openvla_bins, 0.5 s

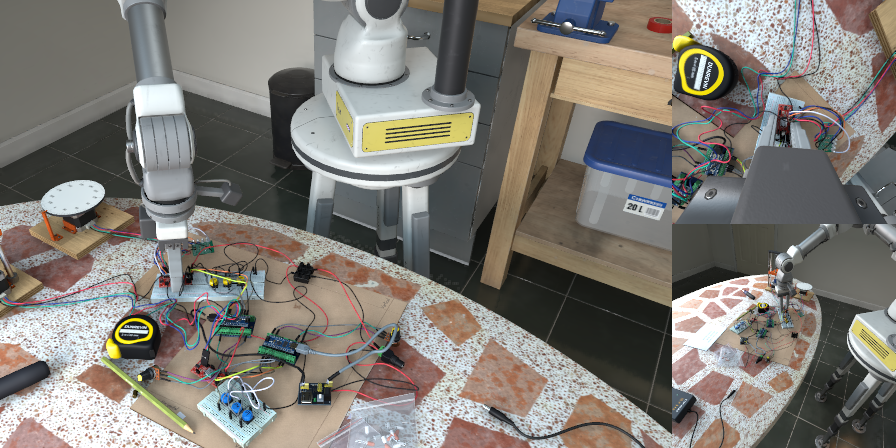R -238 79 869, -13 73 67, -24 -68 69, 19. Camera 625, 1 -79 -62

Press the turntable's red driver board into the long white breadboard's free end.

126 129 126 128 105 110 30
